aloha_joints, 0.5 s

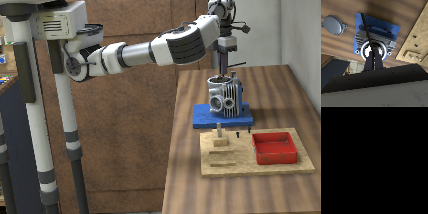R joints 31 100 -79 108 103 -97 49, 662 190 169, -1 0 -100, 49 -87 -1, 4. Torso joints 642. Base. Camera 628 -1573 657, -10 94 -32, 99 8 -8
[0.543, 1.740, -1.381, 1.888, 1.802, -1.696, 0.862, 0.04, 0.642, 0.000, 0.000, 0.000]

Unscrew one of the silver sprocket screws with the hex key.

[0.534, 1.715, -1.365, 1.887, 1.775, -1.728, -0.302, 0.00, 0.642, 0.000, 0.000, 0.000]
